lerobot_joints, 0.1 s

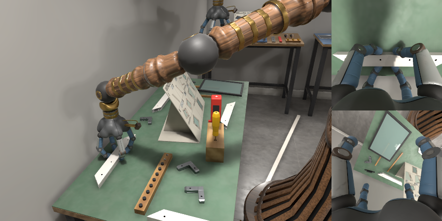R joints 58 94 -91 113 93 -88 -35, 627 -284 334, 0 0 -100, 0 100 0, 195, tips 0 -110 179, 109 0 179, 0 109 179, -109 0 179. L joints 56 75 -110 60 86 -66 -23, 734 567 16, 0 0 -100, -86 50 1, 52, tips 0 36 177, 33 4 177, -3 -35 177, -35 -4 177. Torso joints 467. Base. Camera 83 1179 653, 48 -75 -46, -85 -52 -6
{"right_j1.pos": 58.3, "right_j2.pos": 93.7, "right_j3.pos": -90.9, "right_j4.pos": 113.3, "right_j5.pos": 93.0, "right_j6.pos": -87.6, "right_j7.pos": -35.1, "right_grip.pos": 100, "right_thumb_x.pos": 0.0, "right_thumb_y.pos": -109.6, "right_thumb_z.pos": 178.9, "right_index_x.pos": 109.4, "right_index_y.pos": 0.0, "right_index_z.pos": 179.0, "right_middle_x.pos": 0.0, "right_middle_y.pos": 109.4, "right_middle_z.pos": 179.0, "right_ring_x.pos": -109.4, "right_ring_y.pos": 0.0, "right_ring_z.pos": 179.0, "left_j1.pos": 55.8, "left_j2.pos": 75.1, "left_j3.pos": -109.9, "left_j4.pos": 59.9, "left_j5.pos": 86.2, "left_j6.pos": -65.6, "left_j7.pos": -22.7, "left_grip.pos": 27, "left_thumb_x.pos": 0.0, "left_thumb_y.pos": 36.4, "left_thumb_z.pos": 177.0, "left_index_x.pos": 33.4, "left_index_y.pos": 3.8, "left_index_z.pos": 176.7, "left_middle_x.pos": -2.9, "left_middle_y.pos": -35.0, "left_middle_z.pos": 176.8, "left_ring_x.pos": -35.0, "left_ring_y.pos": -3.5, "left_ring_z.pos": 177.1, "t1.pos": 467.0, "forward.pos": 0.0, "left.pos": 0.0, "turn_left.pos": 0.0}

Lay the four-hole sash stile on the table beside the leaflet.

{"right_j1.pos": 58.3, "right_j2.pos": 93.8, "right_j3.pos": -90.9, "right_j4.pos": 113.3, "right_j5.pos": 93.0, "right_j6.pos": -87.6, "right_j7.pos": -35.1, "right_grip.pos": 100, "right_thumb_x.pos": 0.0, "right_thumb_y.pos": -109.6, "right_thumb_z.pos": 178.9, "right_index_x.pos": 109.4, "right_index_y.pos": 0.0, "right_index_z.pos": 179.0, "right_middle_x.pos": 0.0, "right_middle_y.pos": 109.4, "right_middle_z.pos": 179.0, "right_ring_x.pos": -109.4, "right_ring_y.pos": 0.0, "right_ring_z.pos": 179.0, "left_j1.pos": 56.4, "left_j2.pos": 75.9, "left_j3.pos": -109.5, "left_j4.pos": 61.2, "left_j5.pos": 86.2, "left_j6.pos": -66.4, "left_j7.pos": -22.3, "left_grip.pos": 19, "left_thumb_x.pos": 0.0, "left_thumb_y.pos": 25.2, "left_thumb_z.pos": 172.3, "left_index_x.pos": 18.5, "left_index_y.pos": -2.0, "left_index_z.pos": 170.0, "left_middle_x.pos": 0.8, "left_middle_y.pos": -18.3, "left_middle_z.pos": 169.4, "left_ring_x.pos": -17.0, "left_ring_y.pos": 2.5, "left_ring_z.pos": 170.1, "t1.pos": 467.1, "forward.pos": 0.1, "left.pos": 0.1, "turn_left.pos": 0.0}
